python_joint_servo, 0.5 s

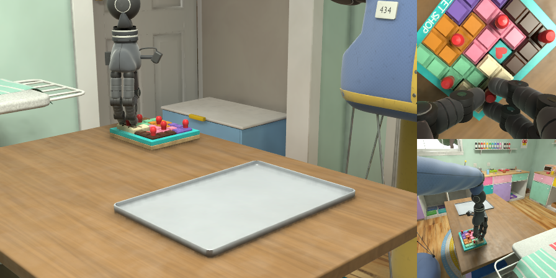R joints 121 59 -126 117 -75 9 102, 656 -416 58, 0 0 -100, 75 66 0, 0, tips 0 -13 176, 15 11 178, -15 7 178. Torso joints 552. Camera 1444 832 408, -62 -74 -27, -77 64 -1
arm.servo_j([2.108, 1.031, -2.198, 2.034, -1.314, 0.163, 1.788])
arm.gripper.move(0.000)
arm.move_thumb(0.000, -0.013, 0.176)
arm.move_index(0.015, 0.011, 0.178)
arm.move_middle(-0.015, 0.007, 0.178)
torso.move(0.552)

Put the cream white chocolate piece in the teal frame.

arm.servo_j([2.098, 1.034, -2.199, 2.033, -1.308, 0.155, 1.793])
arm.move_middle(-0.015, 0.009, 0.177)
